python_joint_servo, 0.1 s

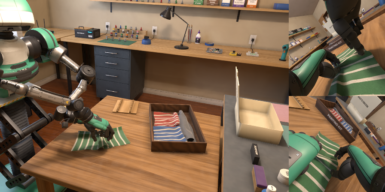R joints 106 21 -125 84 73 -26 41, 586 3 789, 1 0 -100, 78 63 1, 45, tips 15 17 124, 24 77 125, 7 77 125, -10 41 66, -22 39 59. L joints 65 18 -95 93 -4 -108 117, 527 73 759, 42 25 -87, -67 -56 -48, 0, tips 15 -42 122, 24 -56 125, 6 -56 124, -10 -43 56, -22 -41 51. Torso joints 215. Base. Camera 1109 -728 1425, -36 84 -42, 91 41 4
right.servo_j([1.848, 0.360, -2.175, 1.463, 1.281, -0.449, 0.713])
right.gripper.move(0.045)
right.move_thumb(0.015, 0.017, 0.124)
right.move_index(0.024, 0.077, 0.125)
right.move_middle(0.007, 0.077, 0.125)
right.move_ring(-0.010, 0.041, 0.066)
right.move_little(-0.022, 0.039, 0.059)
left.servo_j([1.127, 0.321, -1.658, 1.631, -0.066, -1.887, 2.050])
left.gripper.move(0.000)
left.move_thumb(0.015, -0.042, 0.122)
left.move_index(0.024, -0.056, 0.125)
left.move_middle(0.006, -0.056, 0.124)
left.move_ring(-0.010, -0.043, 0.056)
left.move_little(-0.022, -0.041, 0.051)
torso.move(0.215)
base.move(0.000, 0.000, 0.000)

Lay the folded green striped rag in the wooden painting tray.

right.servo_j([1.823, 0.353, -2.176, 1.454, 1.230, -0.445, 0.759])
right.move_index(0.024, 0.076, 0.125)
right.move_little(-0.021, 0.040, 0.059)
left.move_thumb(0.017, -0.054, 0.118)
left.move_index(0.022, -0.048, 0.122)
left.move_middle(0.005, -0.050, 0.121)
left.move_ring(-0.010, -0.044, 0.055)
left.move_little(-0.021, -0.041, 0.051)
